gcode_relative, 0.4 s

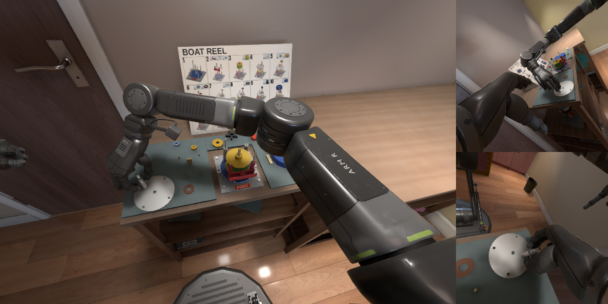R 436 150 52, 0 0 -100, -66 75 0, 22, tips 15 28 124, 23 65 125, 6 65 125, -10 40 67, -21 39 59. L 389 345 186, 21 -45 -87, -37 78 -50, 96, tips 15 12 123, 21 -106 124, 4 -106 125, -13 -107 122, -28 -104 102. Base. Head -13 40. Camera 158 -16 458, 63 -17 -76, -22 -97 4

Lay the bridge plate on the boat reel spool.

T1 G91 G1 X0.2 Y0.3 Z-20.5 A0.0 B0.0 C0.0 S22.5
